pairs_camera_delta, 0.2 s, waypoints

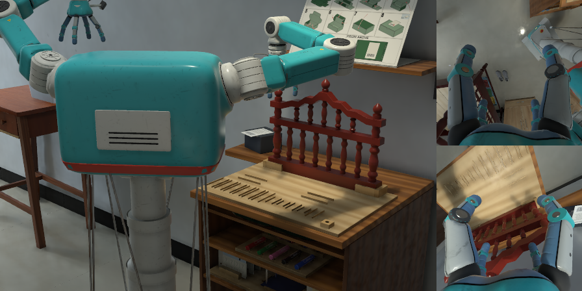R 196 -183 1977, 0 96 29, 41 -27 87, 115, tips 0 -64 123, 64 0 123, 0 64 123, -64 0 123. L -462 -362 1986, 1 96 29, 99 2 -11, 126, tips 0 73 123, 73 0 123, 0 -73 123, -73 0 123. Base. Camera 746, -1 -95 -30

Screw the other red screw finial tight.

R: position x=-5 y=+13 z=-28 rotation rx=-0.1 ry=-8.6 rz=-2.7 grip=-1 thumb thumb_x=+0 thumb_y=+0 thumb_z=+0 index index_x=+0 index_y=+0 index_z=+1 middle middle_x=+0 middle_y=+0 middle_z=+1 ring ring_x=+0 ring_y=+0 ring_z=+0 | L: position x=+0 y=+0 z=+0 | base forward=+0 left=+0 turn_left=+0.0
